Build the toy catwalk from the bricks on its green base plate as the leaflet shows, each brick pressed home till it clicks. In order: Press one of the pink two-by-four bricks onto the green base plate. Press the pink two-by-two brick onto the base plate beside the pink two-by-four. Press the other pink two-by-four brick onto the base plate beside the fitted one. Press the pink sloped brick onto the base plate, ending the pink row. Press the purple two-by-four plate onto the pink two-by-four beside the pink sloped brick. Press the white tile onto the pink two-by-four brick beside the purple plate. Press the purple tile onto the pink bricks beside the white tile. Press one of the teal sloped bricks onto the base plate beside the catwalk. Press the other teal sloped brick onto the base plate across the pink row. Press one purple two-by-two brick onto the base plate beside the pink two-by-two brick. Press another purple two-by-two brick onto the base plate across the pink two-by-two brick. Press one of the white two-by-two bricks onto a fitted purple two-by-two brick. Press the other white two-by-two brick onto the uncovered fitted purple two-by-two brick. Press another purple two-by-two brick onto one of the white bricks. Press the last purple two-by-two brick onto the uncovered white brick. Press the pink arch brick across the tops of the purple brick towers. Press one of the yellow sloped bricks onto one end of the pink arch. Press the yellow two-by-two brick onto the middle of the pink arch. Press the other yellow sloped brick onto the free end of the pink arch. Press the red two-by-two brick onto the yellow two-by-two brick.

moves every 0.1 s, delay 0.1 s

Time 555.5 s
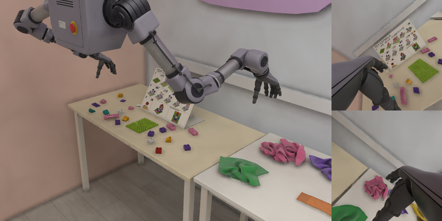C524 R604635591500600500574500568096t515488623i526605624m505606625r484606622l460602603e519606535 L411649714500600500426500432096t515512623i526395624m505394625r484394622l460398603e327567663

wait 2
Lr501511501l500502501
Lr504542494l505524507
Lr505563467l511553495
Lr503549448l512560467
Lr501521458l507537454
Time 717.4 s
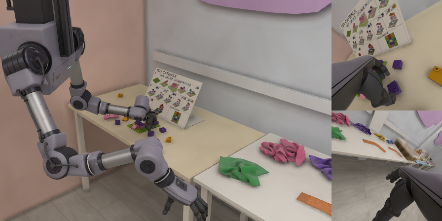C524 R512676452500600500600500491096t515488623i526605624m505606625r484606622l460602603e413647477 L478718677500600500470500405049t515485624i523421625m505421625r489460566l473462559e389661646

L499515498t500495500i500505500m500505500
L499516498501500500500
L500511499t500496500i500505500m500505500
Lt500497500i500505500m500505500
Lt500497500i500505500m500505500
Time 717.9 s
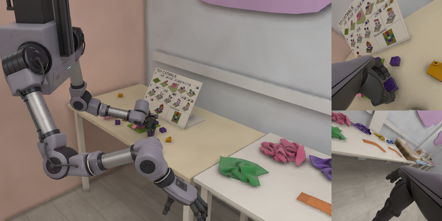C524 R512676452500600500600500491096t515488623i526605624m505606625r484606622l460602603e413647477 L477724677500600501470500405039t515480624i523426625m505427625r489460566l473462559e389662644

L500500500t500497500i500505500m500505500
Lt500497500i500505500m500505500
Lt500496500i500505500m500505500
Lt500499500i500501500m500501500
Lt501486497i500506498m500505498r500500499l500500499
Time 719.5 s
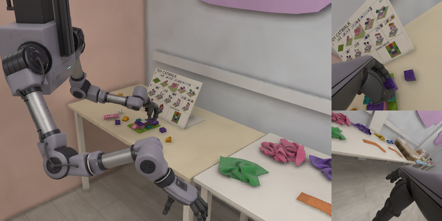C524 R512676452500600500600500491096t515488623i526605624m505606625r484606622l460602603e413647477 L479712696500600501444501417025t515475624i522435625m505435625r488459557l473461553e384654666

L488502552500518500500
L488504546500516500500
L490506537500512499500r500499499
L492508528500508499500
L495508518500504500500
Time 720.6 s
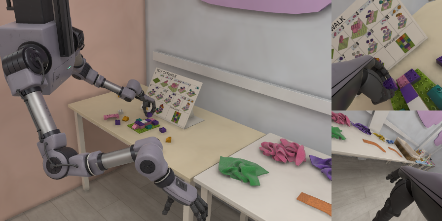C524 R512676452500600500600500491096t515488623i526605624m505606625r484606622l460602603e413647477 L473715723500600501422501437025t515475624i522435625m505435625r488457556l472460551e380635689

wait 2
L499505499499501499500
L499510499
L499514499
L500515499
L501511500
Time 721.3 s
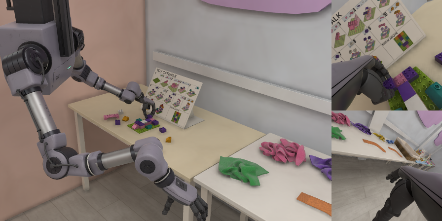C524 R512676452500600500600500491096t515488623i526605624m505606625r484606622l460602603e413647477 L472720723501600500421500438025t515475624i522435625m505435625r488457556l472460551e380638687

L501506500
L500502499
hold
L501501499
L502502500
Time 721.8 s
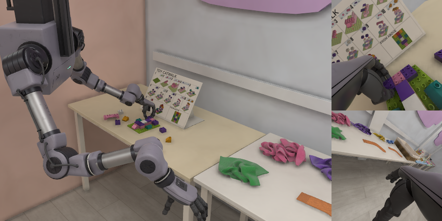C524 R512676452500600500600500491096t515488623i526605624m505606625r484606622l460602603e413647477 L473722723501600500421501438025t515475624i522435625m505435625r488457556l472460551e381640685

L501502501
L499503500
L497505499
L496508499
L495510498
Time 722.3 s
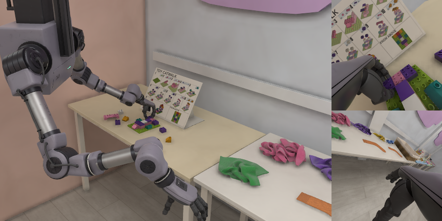C524 R512676452500600500600500491096t515488623i526605624m505606625r484606622l460602603e413647477 L473722723501600500421501438025t515475624i522435625m505435625r488457556l472460551e382640684

L495511498
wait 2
L496507498t503473491i499514496m500513495
L497504499t501490498i500505499m500505499
L498503499t500501500i500499500m500501500
L499502499m500500499
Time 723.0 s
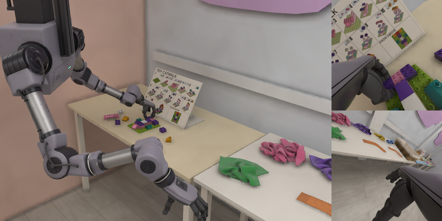C524 R512676452500600500600500491096t515488623i526605624m505606625r484606622l460602603e413648477 L473723723501600500421501438026t515476624i522434626m505435625r488457556l472460551e382641684

L499501499t500501500m500500499
L499498499i500499500m500499500
L499488498t500502500i500497500m500497500
L501477494t500505499i501493499m500493500r500501503l500501502
L503476478500498500500t500507500i501491500m500490500r500501505l500501504
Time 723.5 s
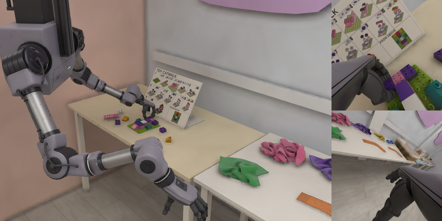C524 R512676452500600500600500491096t515488623i526605624m505606625r484606622l460602603e413648477 L472721722501600500422501438031t515478624i522432626m505432625r488457556l472460551e381640685

L504485460500495501500t500506500i501492500m500491500r500501506l500501504
L505493448499493501500r500501506l500501505
L505496446499493500500m500498500r500501505l500501504
L506497448500494500500i500499500l500501504
L505499447500494500500r500501502
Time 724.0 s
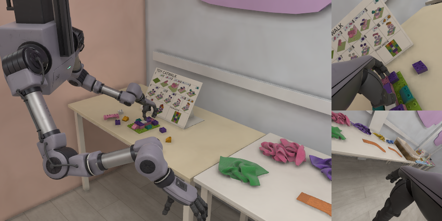C524 R512676451500600500600500491096t515488623i526605624m505606625r484606622l460602603e413647477 L474714703501600500427500431049t515485624i523422625m505421625r489459564l473462557e377643680

L505501447500495501500
L505502447500496501500
L506503448500497500500t500499500
L505505449
L505506453
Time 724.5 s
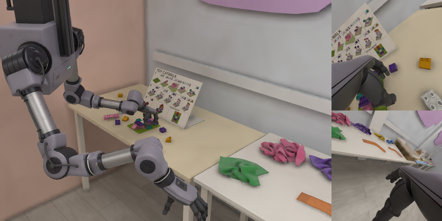C524 R512676452500600500600500491096t515488623i526605624m505606625r484606622l460602603e413647477 L477714675500600500433500425049t515486624i523421625m505421625r489460566l473463560e378658654

L504507460
L503509470
L502510479
L501507489
hold
